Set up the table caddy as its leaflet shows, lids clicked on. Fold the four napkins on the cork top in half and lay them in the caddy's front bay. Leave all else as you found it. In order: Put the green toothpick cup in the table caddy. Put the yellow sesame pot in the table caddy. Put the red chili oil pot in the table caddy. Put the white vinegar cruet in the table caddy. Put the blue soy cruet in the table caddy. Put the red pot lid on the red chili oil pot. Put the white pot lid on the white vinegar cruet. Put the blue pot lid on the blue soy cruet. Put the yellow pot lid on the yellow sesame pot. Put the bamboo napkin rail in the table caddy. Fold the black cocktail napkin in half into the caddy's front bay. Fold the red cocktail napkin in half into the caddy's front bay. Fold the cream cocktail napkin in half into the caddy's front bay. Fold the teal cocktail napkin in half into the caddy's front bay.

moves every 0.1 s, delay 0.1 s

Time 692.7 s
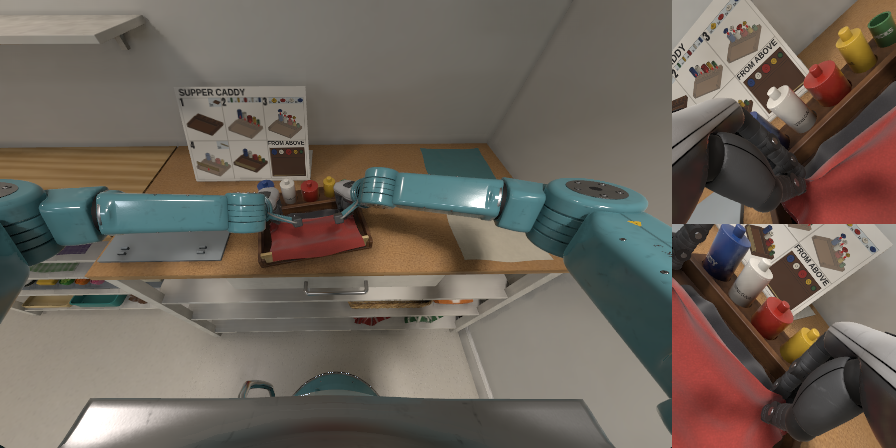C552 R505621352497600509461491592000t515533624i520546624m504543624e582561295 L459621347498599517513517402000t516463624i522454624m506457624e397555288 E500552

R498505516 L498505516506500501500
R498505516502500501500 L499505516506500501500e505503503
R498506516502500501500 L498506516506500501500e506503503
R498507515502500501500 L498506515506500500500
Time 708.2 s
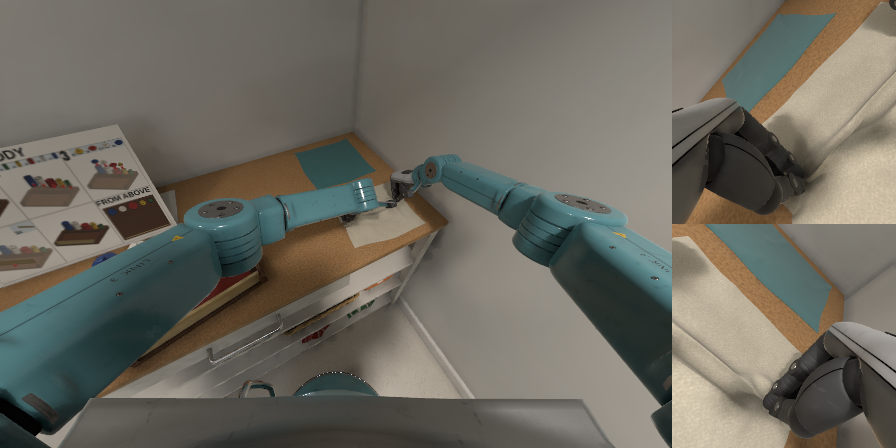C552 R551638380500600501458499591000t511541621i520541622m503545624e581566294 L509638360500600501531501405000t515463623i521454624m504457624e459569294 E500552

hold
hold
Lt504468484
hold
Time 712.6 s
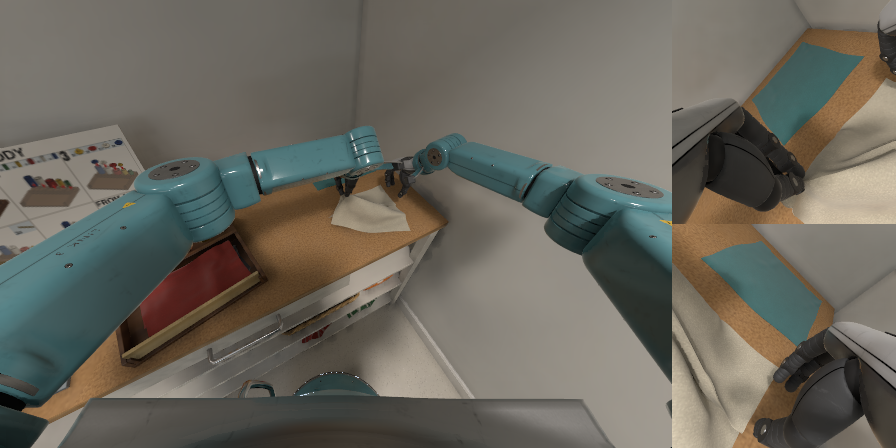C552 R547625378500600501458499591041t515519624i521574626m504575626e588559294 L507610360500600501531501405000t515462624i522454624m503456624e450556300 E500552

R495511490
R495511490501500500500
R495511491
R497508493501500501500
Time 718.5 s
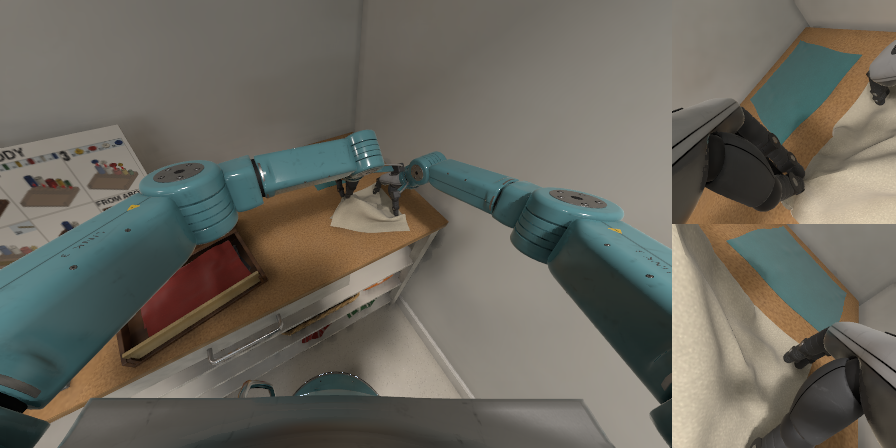C552 R542637377502600497457504590096t515488623i521605624m504612624e579565295 L507611361500600501531501405000t515462624i522454624m503456624e451557300 E500552

R495500507m500501500
R495500508m500499501
R495501507m500497501
R496501505m500497501
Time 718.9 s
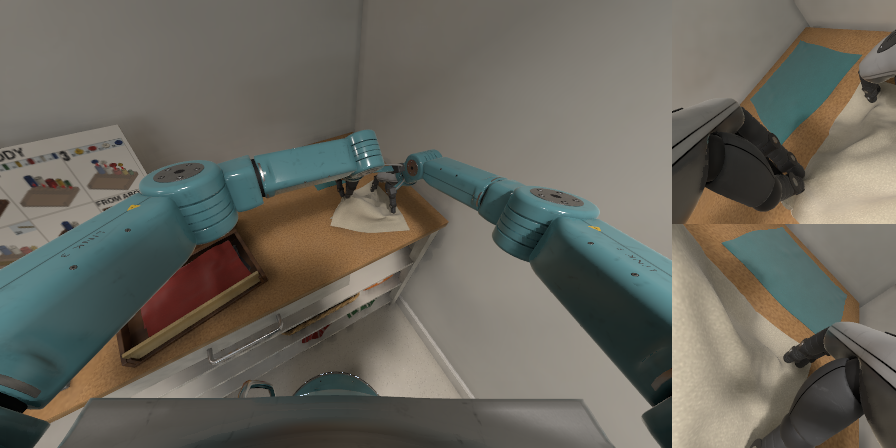C552 R540637380502600496457504590096t515488623i521605624m504612625e573566296 L507611361500600501531501405000t515462624i522454624m503456624e451557300 E500552

R498501503m500498501
R498502502m500499500
R499502502
Rm500501500
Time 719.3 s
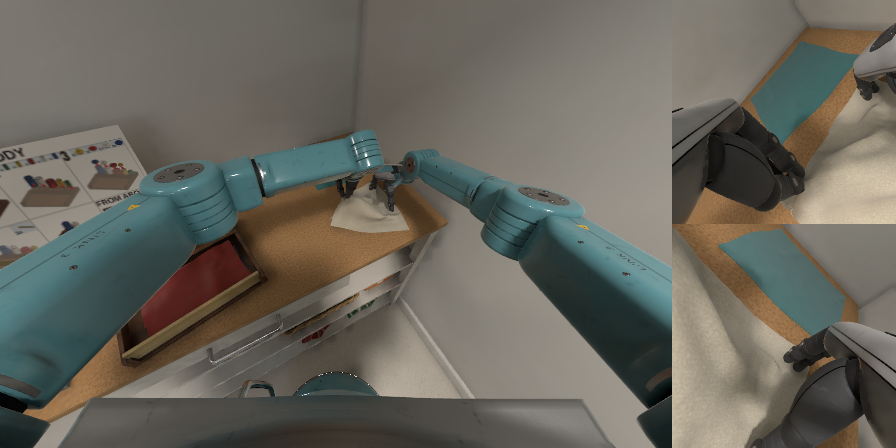C552 R539637382502600497457504590096t515488623i521605624m504606626e569566297 L507611361500600501531501405000t515462624i522454624m503456624e451557300 E500552

Rm500502500
R500502499
Rm500503500
hold
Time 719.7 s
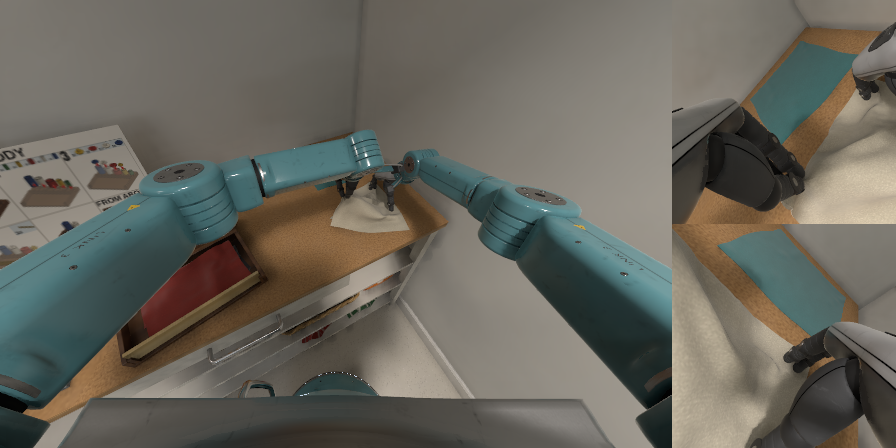C552 R539637382502600497457503590096t515488623i521605624m504605626e568566297 L507611361500600501531501405000t515462624i522454624m503456624e451557300 E500552

R500501499t500507501i500497501m500499500
R500499499t500513501i500492501m500493500
R501497499500500500500t500515501i500488501m500489500
R502494498t500513500i500491500m500489500
R501493497t500512500i500495499m500489500
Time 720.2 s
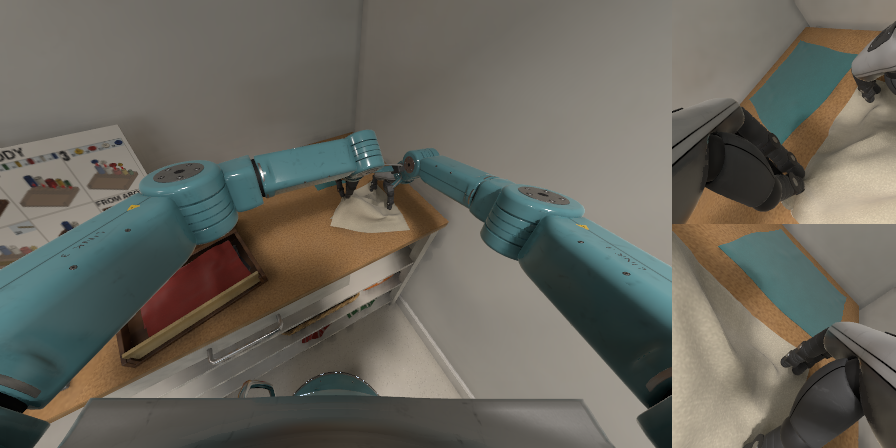C552 R539636381502600497457503590079t515502624i521594627m504597626e571565296 L507611361500600500531501405000t515462624i522454624m503456624e451557300 E500552

R502495497501500501500t500507500i500494499m500488500
R502497496t500508500i500491499m500488500
R504499494501500501500i500490500m500494500e517496498
R504499494502500501500i500496500m500495500
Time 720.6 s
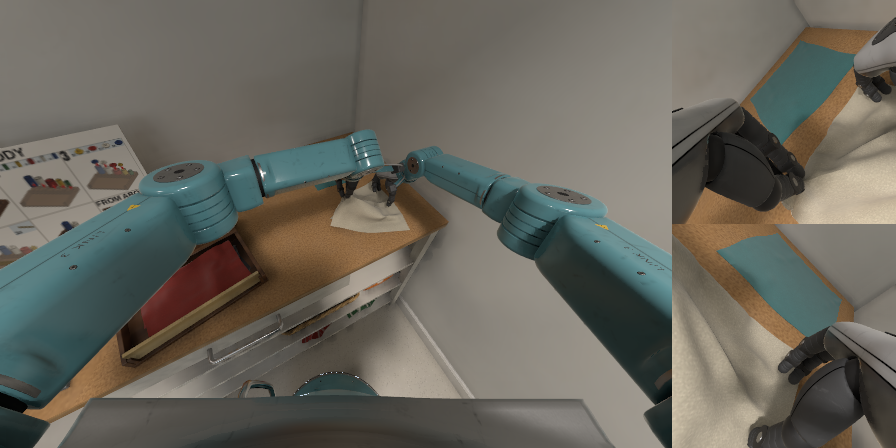C552 R540635380501600498457502590059t515511624i521587626m504584626e575565296 L507611361500600501531501405000t515462624i522454624m503456624e451557300 E500552

R503500494i500495500m500496500
R503501494t500502500i500498500m500498500
R503501494501500501500t500510499i500493499m500496499
R503501494502500501500t500501500i500499500m500499500
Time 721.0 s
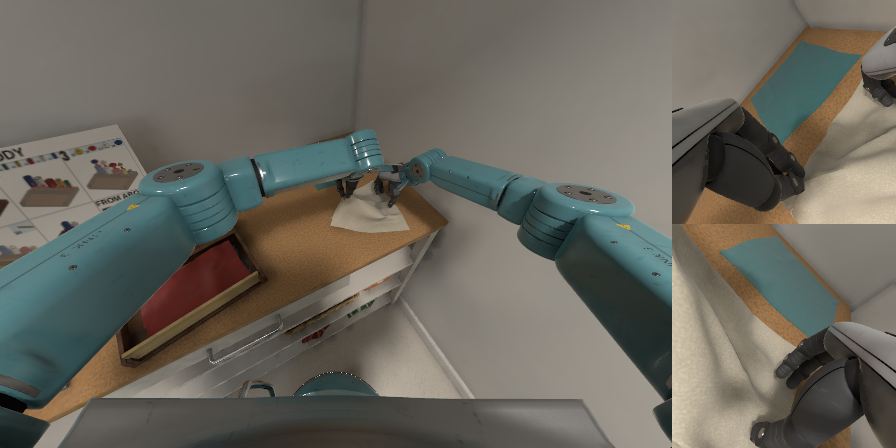C552 R541634378500600500457500591050t515515624i521580625m504579626e581563295 L507611360500600501531501405000t515462624i522454624m503456624e451557300 E500552

R503502495t500498500i500499500
R502503495
R501503497
R500503499
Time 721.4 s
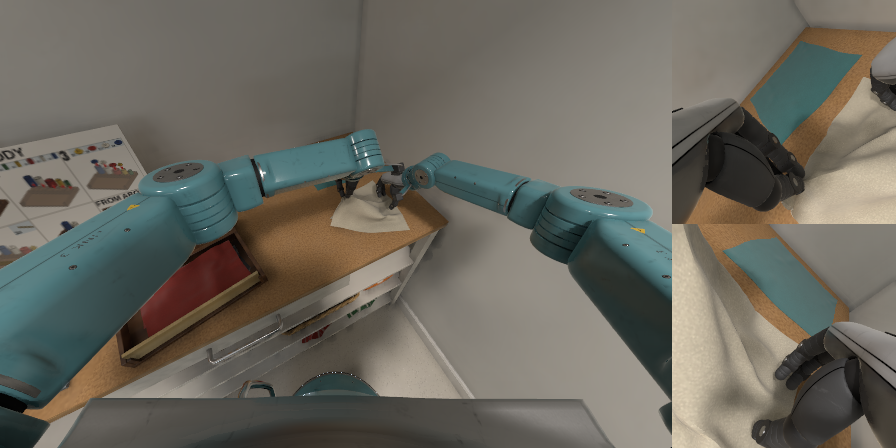C552 R542635375499600502458498591047t515516624i521578625m504578626e585563293 L507611361500600501531501405000t515462624i522454624m503456624e451557300 E500552

R500502500
R500501500
hold
hold
hold
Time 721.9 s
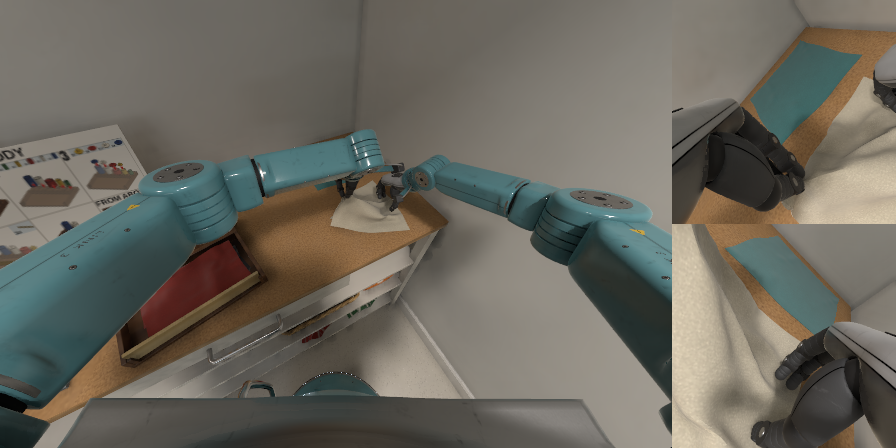C552 R542636375499600502457498590048t515516624i521578625m504578626e585564293 L507611360500600501531501405000t515462624i522454624m503456624e451557300 E500552

R500501500
R500503500
R500504500
R500504500
R500504500
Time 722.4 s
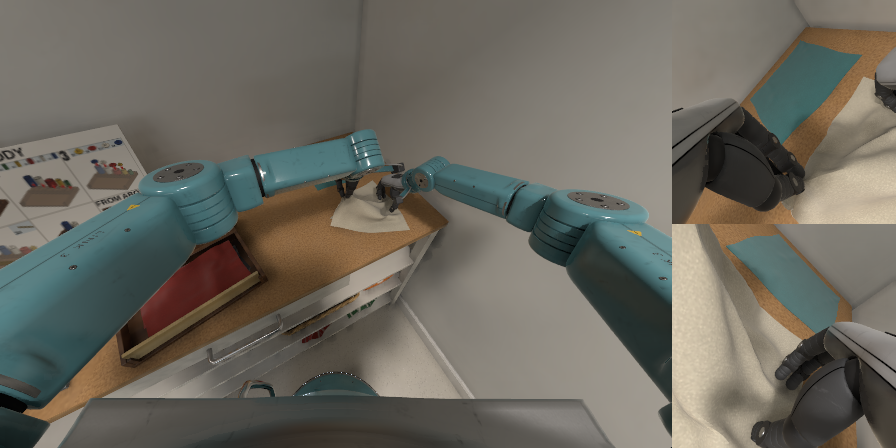C552 R542637375499600502457498590048t515516624i521578625m504578626e585564293 L507611360500600501531501405000t515462624i522454624m503456624e451557300 E500552

hold
hold
hold
R500503499
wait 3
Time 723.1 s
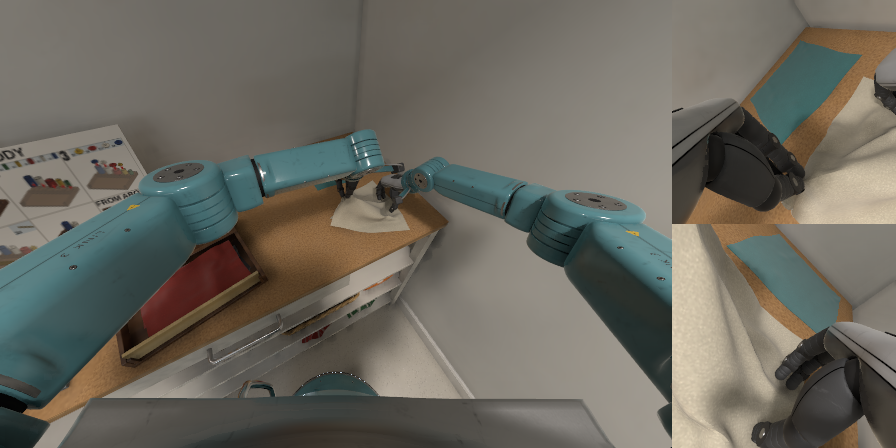C552 R542637375499600502457498590048t515515624i521578625m504578626e584565293 L507611361500600501531501405000t515462624i522454624m503456624e451557300 E500552

R500501500
R501499500
R500498500
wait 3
R501498499t500505500i500495500m500495500
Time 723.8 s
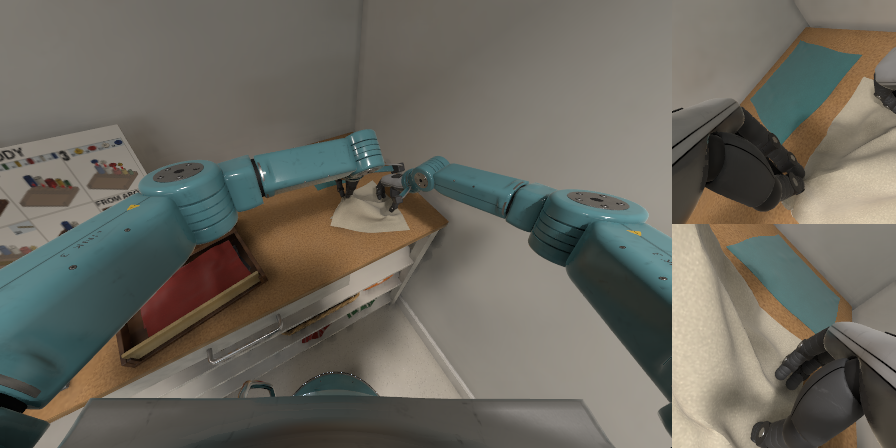C552 R542637375499600502457498590048t515515624i521578625m504578626e585564293 L507611360500600501531501405000t515462624i522454624m503456624e451557300 E500552

R501497498t500506500i500496500m500497500
R501497498t500502500i500498500
R501499498t500502500i500498500m500498500
Rt500510499i500493499m500495499
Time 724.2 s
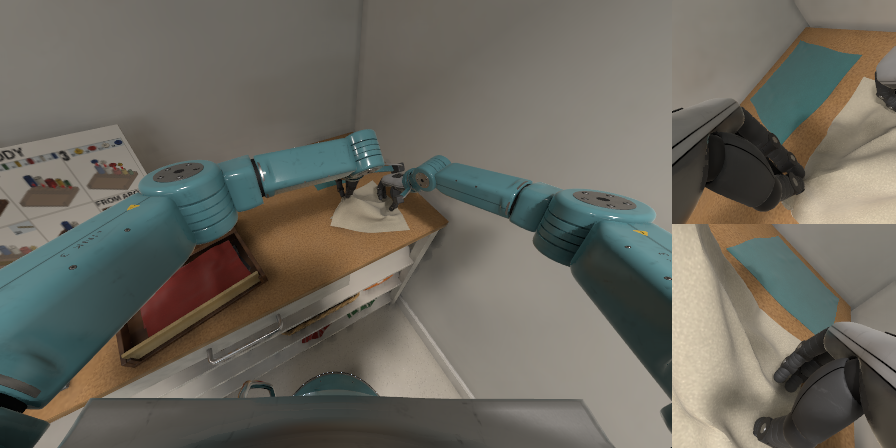C552 R542636374499600502457498590040t515519624i521574625m504575626e586564293 L507611361500600501531501405000t515462624i522454624m503456624e451557300 E500552

Rt500502500i500498500m500499500
Rt500499500i500501500
hold
hold
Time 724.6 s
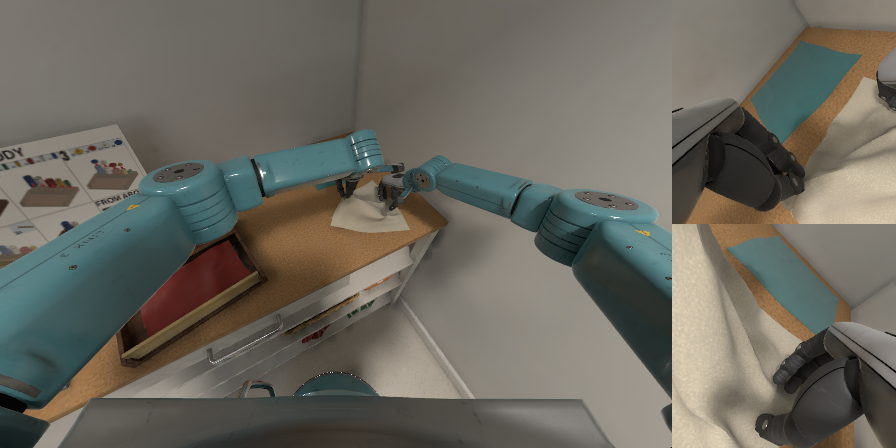C552 R543636374499600502457498590036t515522624i521572625m504573625e586564292 L507611361500600501531501405000t515462624i522454624m503456624e451557300 E500552

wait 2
R500501500
R500503500
R500504500
R500504500
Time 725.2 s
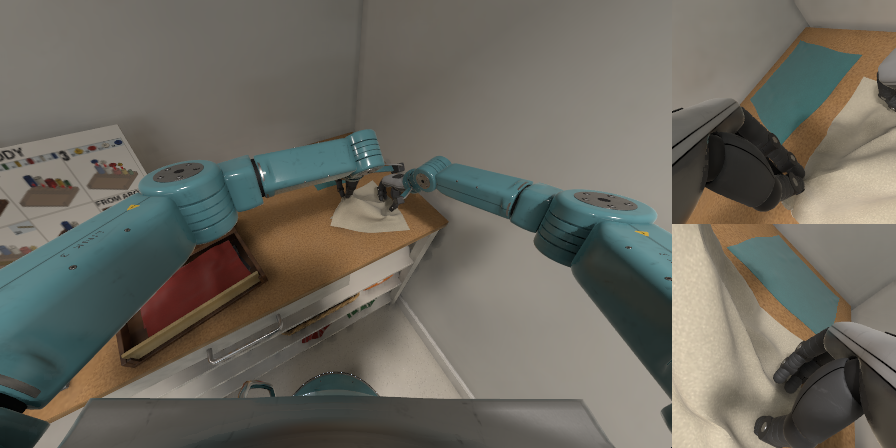C552 R543637374499600502457498590038t515521624i521573625m504573626e586564292 L507611360500600501531501405000t515462624i522454624m503456624e451557300 E500552

R500503500
R500503500
hold
hold
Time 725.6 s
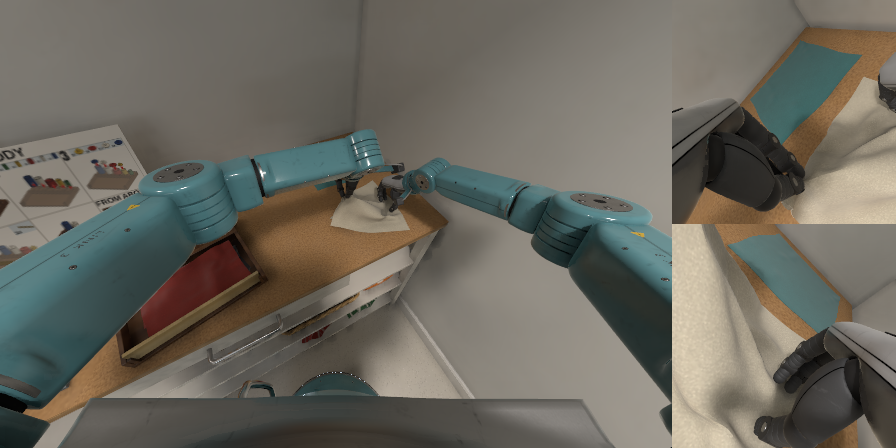C552 R543638374499600502458498591038t515520624i521573625m504573626e586565293 L507611361500600501531501405000t515462624i522454624m503456624e451557300 E500552

hold
Rt500504500i500496500m500495500
hold
Ri500496500m500494500
Rt500505500i500496500m500494500
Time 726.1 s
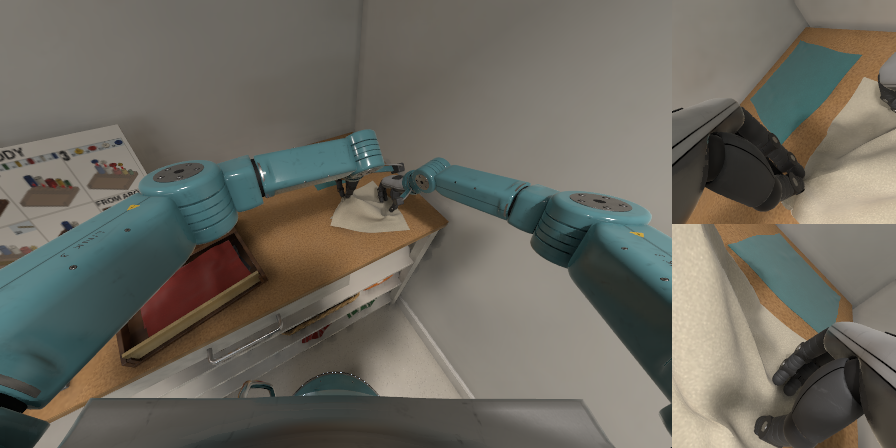C552 R543638374499600502458498591033t515521624i521569625m504568626e586565293 L507611361500600501531501405000t515462624i522454624m503456624e451557300 E500552

Ri500496500m500494500
Rt500505500i500496500m500494500
Rt500506500i500495500m500494500
Rt500507500i500495500m500494500
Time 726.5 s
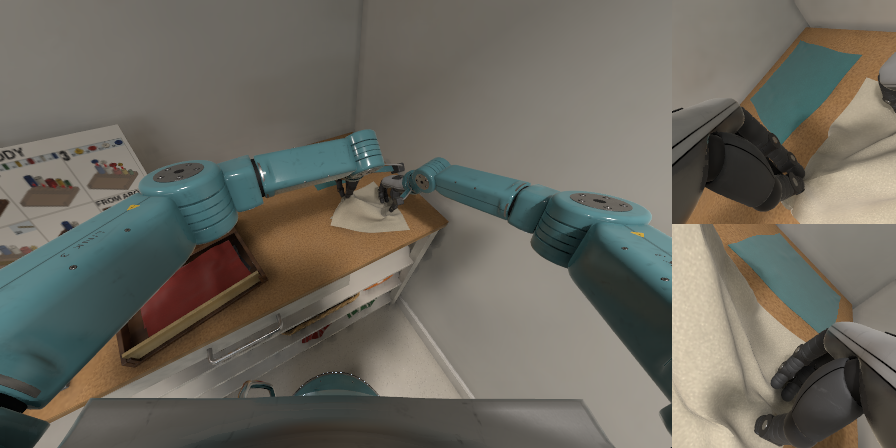C552 R543637374499600501458498591026t515522625i521564625m504561626e586565293 L507611361500600501531501405000t515462624i522454624m503456624e451557300 E500552

Rt500502499i500495500m500494499
Rt500502499i500495500m500494499
Ri500495500m500494500
Ri500495500m500495500
